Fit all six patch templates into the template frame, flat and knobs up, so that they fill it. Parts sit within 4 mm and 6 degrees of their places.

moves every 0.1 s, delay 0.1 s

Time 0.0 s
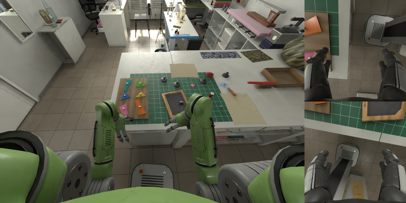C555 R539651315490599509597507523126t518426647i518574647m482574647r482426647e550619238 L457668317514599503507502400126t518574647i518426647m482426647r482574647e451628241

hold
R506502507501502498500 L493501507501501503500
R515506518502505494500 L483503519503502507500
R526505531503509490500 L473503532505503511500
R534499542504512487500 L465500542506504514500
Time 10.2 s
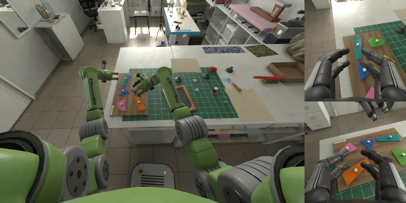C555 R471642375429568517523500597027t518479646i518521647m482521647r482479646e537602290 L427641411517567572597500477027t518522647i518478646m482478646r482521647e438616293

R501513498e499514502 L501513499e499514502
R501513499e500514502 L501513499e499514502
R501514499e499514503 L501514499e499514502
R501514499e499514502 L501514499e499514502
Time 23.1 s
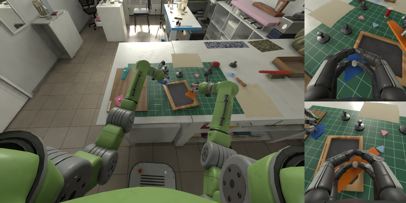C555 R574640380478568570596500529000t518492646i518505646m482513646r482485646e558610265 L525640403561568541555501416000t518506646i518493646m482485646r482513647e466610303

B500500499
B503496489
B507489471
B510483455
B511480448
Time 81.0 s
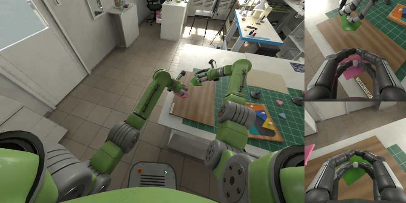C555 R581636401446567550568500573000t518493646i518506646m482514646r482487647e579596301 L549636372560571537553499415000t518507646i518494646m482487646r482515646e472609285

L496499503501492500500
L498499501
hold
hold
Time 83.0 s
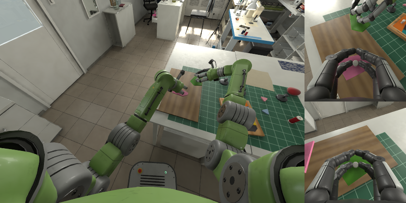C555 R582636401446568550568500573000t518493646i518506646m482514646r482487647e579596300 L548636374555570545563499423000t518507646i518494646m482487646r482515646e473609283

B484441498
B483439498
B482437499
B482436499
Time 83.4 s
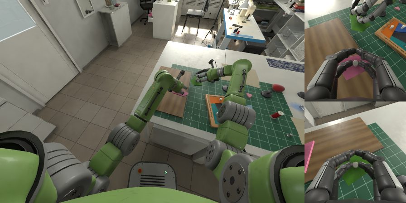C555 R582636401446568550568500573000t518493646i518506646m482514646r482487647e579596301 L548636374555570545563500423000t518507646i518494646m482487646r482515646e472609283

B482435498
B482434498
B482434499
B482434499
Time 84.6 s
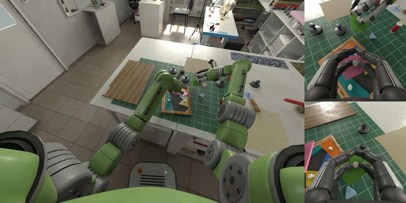C555 R581636401446567550568500573000t518493646i518506646m482514646r482487647e578596301 L547636375555571545563500423000t518507646i518494646m482487646r482515646e471609283

B490466500
B492472499
B494478499
B496484499
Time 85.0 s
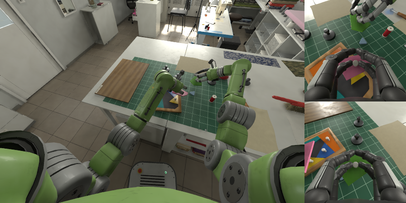C555 R581636401446567550568500573000t518493646i518506646m482514646r482487647e578596301 L547636375555571545563500423000t518507646i518494646m482487646r482515646e471609283

B497490500
hold
hold
hold
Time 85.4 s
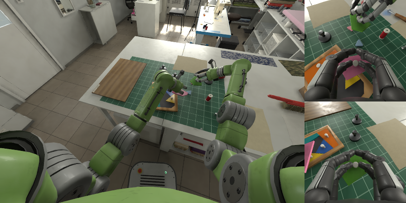C555 R581636401446567550568500573000t518493646i518506646m482514646r482487647e578596301 L547636375555571545563500423000t518507646i518494646m482487646r482515646e471609283

hold
hold
hold
hold
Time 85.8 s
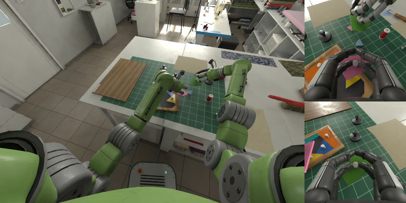C555 R581636401446567550568500573000t518493646i518506646m482514646r482487647e579596301 L548636375555570545563500423000t518507646i518494646m482487646r482515646e472609283

hold
hold
L488499493500496500500
L478499485500491500500
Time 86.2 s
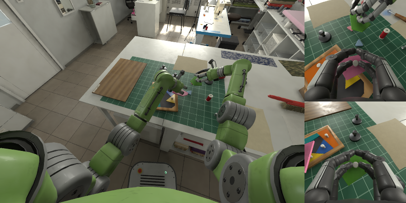C555 R581636401446567550568500573000t518493646i518506646m482514646r482487647e579596301 L548636375555571545563500423000t518507646i518494646m482487646r482515646e472609283

L469500479500487500500e484512473
L465500476500485501500
L465507476500485501500
L469513479500486501500
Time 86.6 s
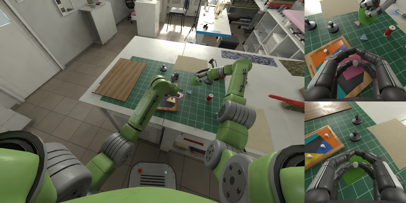C555 R581635401446567550568500573000t518493646i518506646m482514646r482487647e579595301 L536635368547571553575500434000t518507646i518494646m482487646r482515646e465612272

L477523486499490501500
L487527492499494500500
L494528496
L497524498
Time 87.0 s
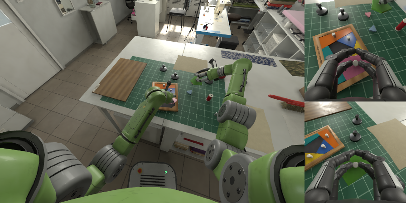C555 R581635401446567550568500573000t518493646i518506646m482514646r482487647e579595301 L527643362538571559584500446000t518507646i518494646m482487646r482515646e460616263

L498515498
hold
hold
L499499499
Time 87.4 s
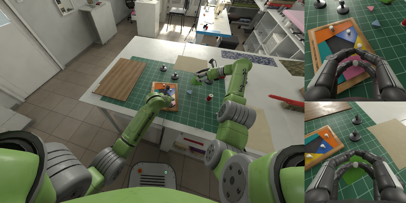C555 R581635401446567550568500573000t518493646i518506646m482514646r482487647e579595301 L526650361538571559584500446000t518507646i518494646m482487646r482515646e459619262

hold
L500500499
L500501499501500500500
L500502498
L500503498
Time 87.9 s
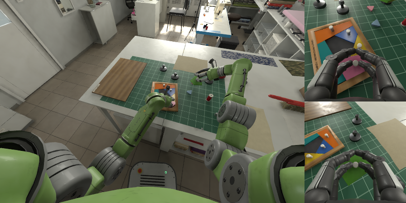C555 R581635401446567550568500573000t518493646i518506646m482514646r482487647e579595301 L526650361538571559584500446000t518507646i518494646m482487646r482515646e459619262

L499504499
L499505500
L499505500
L499504499
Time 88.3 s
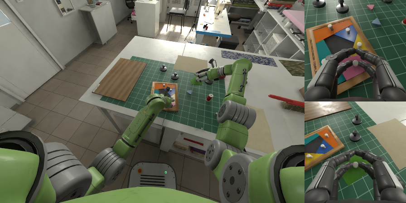C555 R581635401446567550568500573000t518493646i518506646m482514646r482487647e579595301 L527653361538571560584500446000t518507646i518494646m482487646r482515646e459619261

hold
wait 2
Lt500499500i500501499m500503499r500496499
Lt500505500i500494500m500498499r500500499
Lt500512500i500487500m500493500r500505500
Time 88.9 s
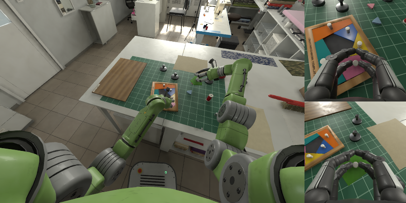C555 R581635401446567550568500573000t518493646i518506646m482514646r482487647e579595301 L527654361538571560584500446000t518508646i518494646m482487646r482515646e458620261

Lt500513500i500486501m500492500r500506500
Lt500509501m500493501r500506501
hold
Lr500501500
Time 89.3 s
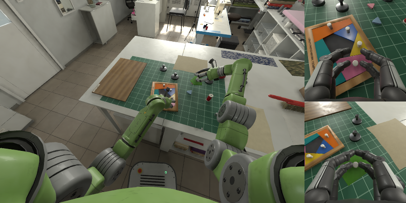C555 R581635401446567550568500573000t518493646i518506646m482514646r482487647e579595301 L527654361538571560584500446024t518520646i518481646m482480646r482520646e458620261

hold
R492499497500497500500 L499491499i500499500
R480499493500493500500e494508501 L498477499
R466499488500488500500e490510501 L493465501500501500500
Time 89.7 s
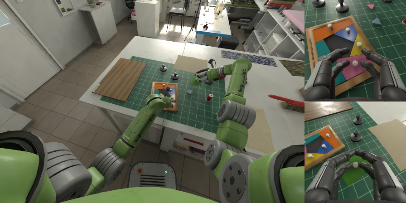C555 R579635401444567549566500575000t518493646i518506646m482514646r482487647e579595301 L527651361538571560584500446027t518522647i518479647m482478647r482521646e458619261

R456499485500484499500 L485460503500504500500
R450497484500481499500 L472464506500509500500
R448499483499480500500 L457478509500513500500
R448499483499480500500 L447488512500516500500
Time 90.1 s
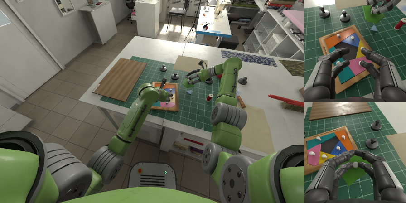C555 R561635395436568535547499588000t518493646i518506646m482514646r482487647e573598301 L519637363543571556579500439027t518522647i518479647m482478647r482521646e457615262

R448499483500480500500 L443495512500518500500
R449499483500481500500e482501507 L442498510500518500500
R449499483499480500500 L442499508500518500500
R450502483499480500500 L445499505500517500500
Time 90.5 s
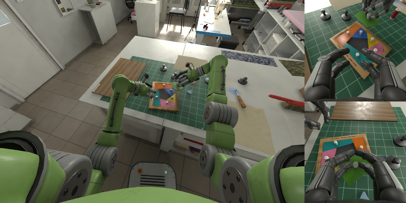C555 R540635387429569516522499598000t518493646i518506646m482514646r482487647e566597302 L496635368556570544562500421027t518522647i518479647m482478647r482521646e453613266

R451505484500481500500 L451499503499515500500
R459514486500485500500 L465500501499510500500
R472522490500489500500 L483500500
R486528493499494500500 L497500498500501501500
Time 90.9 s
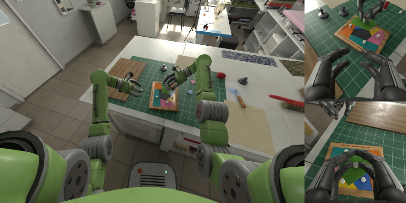C555 R522639381428569498497499600000t518493646i518506646m482514646r482487647e558597305 L479635369563570533546500411027t518522647i518478647m482478647r482521646e448610273

R496529496
R500523498
R501511499
hold
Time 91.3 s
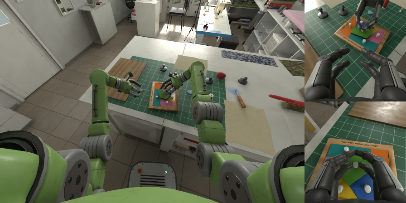C555 R519650380428569495493500600000t518493646i518506646m482514646r482487647e556601306 L478635369563571532546500411027t518522647i518478647m482478647r482521646e448610274

hold
L500499499
hold
L501499500
R501499499 L502500500
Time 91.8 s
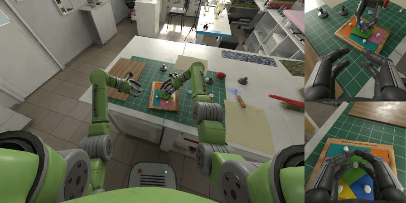C555 R520650380428569495494500600000t518493646i518506646m482514646r482487647e556602306 L478634369563571533546500411027t518522647i518478647m482478647r482521646e448610274

hold
hold
hold
hold
R500501498500500501500
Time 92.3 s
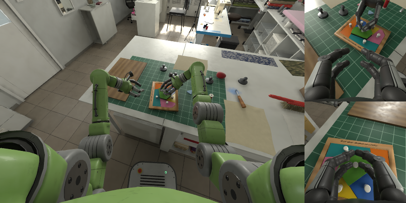C555 R520650380428569495494500600000t518493646i518506646m482514646r482487647e556602306 L479635369563571532546500411027t518522647i518478647m482478647r482521646e448610274

R500502498
R500504499500501501500
R500505499
R500505498
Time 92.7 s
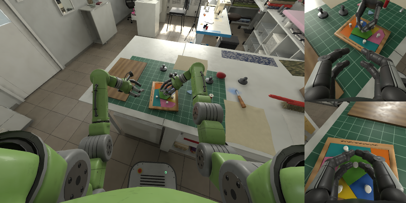C555 R520651380427568496494500600000t518493646i518506646m482514646r482487647e557602306 L479635369563571532546500411027t518522647i518478647m482478647r482521646e448610274

R500504499
R500502499
hold
hold
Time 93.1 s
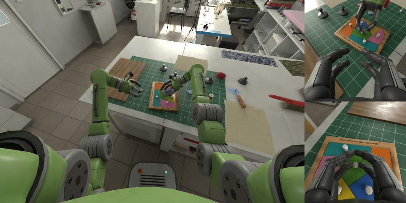C555 R520653380427568496495500600000t518493646i518506646m482514646r482487647e557603306 L479635369563571533546500411027t518522647i518478647m482478647r482521646e448610274

Rt500501499i500499499m500496498r500505498
Rt500494500i500505500m500500499r500499499
Rt500488501i500512501m500505500r500494500
Rt500487501i500514501m500507500r500492500
hold
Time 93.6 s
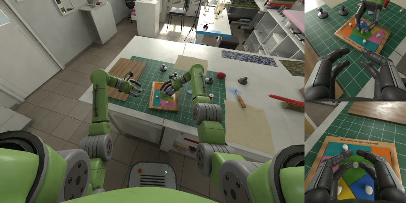C555 R520653380427568496495500600013t518485646i518513646m482517646r482484646e557603306 L479635369563571532546500411027t518522647i518478647m482478647r482521646e448610274

Rt500496500
hold
hold
R500492499
R501478498
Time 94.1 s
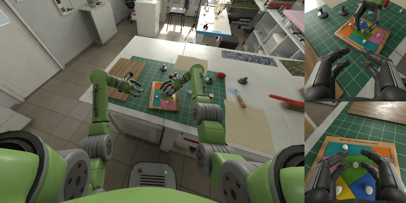C555 R520653380427568496495500600027t518479647i518521647m482522646r482479647e557603306 L479635369563571532546500411027t518522647i518478647m482478647r482521646e448610274

R505465496500502500500
R511460493500505500500
R520464488500510500500
R529474483500515501500
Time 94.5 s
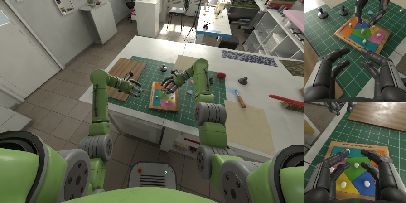C555 R522641379427568499498500600027t518478647i518521647m482522646r482479647e557599303 L479635369563571532546500411027t518522647i518478647m482478647r482521646e448610274

R534483481500518501500
R536490480500519501500
R537494480500519500500
R536496480499519500500
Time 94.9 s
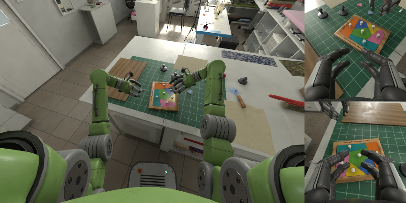C555 R535632373429568517523499597027t518478647i518521647m482522646r482479647e561601288 L479635369563571532546500411027t518522647i518478647m482478647r482521646e448610275

R533496482499517500500
R529497484500515500500
R521498489500511500500
R510499494
